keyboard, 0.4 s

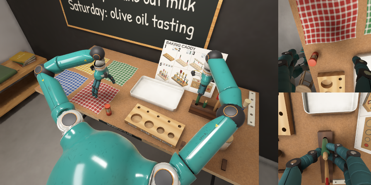R 350 665 650, 0 100 0, 46 0 89, 5, tips 0 -13 145, 12 12 147, -12 7 145. L -207 673 700, 0 100 -1, 65 1 76, 126, tips 0 75 145, 12 -74 147, -12 -74 147. Base. Camera 828, 0 71 70, 100 0 0

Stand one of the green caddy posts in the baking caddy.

R> a53 r10 x5
